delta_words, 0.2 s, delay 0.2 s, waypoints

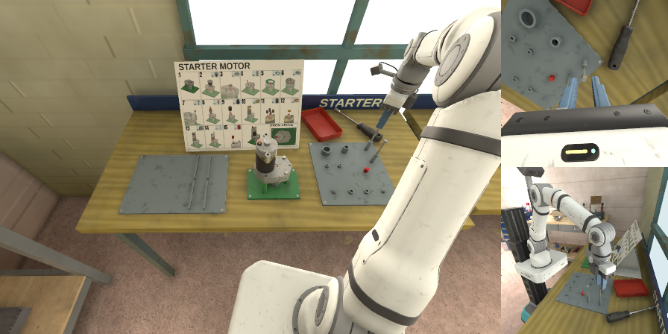R 424 474 553, 0 100 0, 63 0 77, 23. Camera 605, 0 79 61, 100 0 0

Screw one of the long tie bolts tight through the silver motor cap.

R down 4 ccw 7
